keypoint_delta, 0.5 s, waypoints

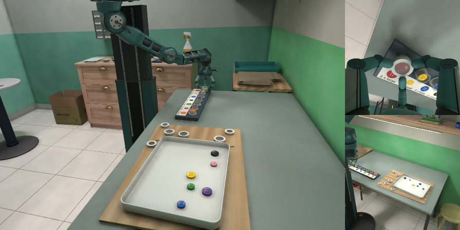R 206 464 1481, -2 100 -5, -21 -5 -98, 43, tips 0 -31 136, 26 15 136, -26 15 135. Base. Camera 509, -2 41 91, 100 4 0

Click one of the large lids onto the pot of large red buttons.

R501497500495500485502502515t500507498i489494494m511494495 B500500500
